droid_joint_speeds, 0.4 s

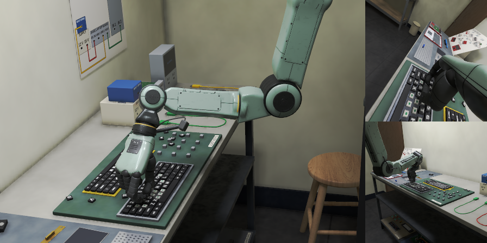R joints -27 8 92 31 -80 -60, 457 321 37, 1 -1 -100, 6 100 -1, 3, tips 22 40 129, 24 69 130, 8 54 75, -14 51 67. Torso joints 782. Camera -204 1417 782, 40 -83 -39, -91 -41 -7

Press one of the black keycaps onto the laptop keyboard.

[-0.05, 0.04, -0.08, 0.03, -0.01, -0.10, 1.00, 0.000, 0.000, 0.000, 0.000, 0.000, 0.000, 0.000, 0.000, 0.000, 0.000, 0.000, 0.000, 0.000]
